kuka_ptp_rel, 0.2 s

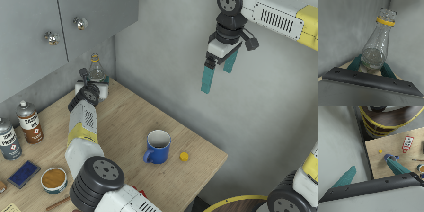R joints 7 -5 -1 98 -9 85 -7, 439 -267 329, 0 0 -100, 0 100 0, 110. L joints 8 73 51 60 -10 14 -55, 888 -195 86, 54 -72 -42, -80 -60 0, 59. Camera 130 441 997, 40 -55 -73, -77 -64 6

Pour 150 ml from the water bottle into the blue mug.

R: PTP_REL {A1 0.00, A2 -0.06, A3 0.00, A4 0.04, A5 0.00, A6 0.00, A7 -0.01}
L: PTP_REL {A1 0.54, A2 -3.64, A3 -1.01, A4 3.54, A5 -0.20, A6 -1.33, A7 0.92}
L: GRIP(53.3)
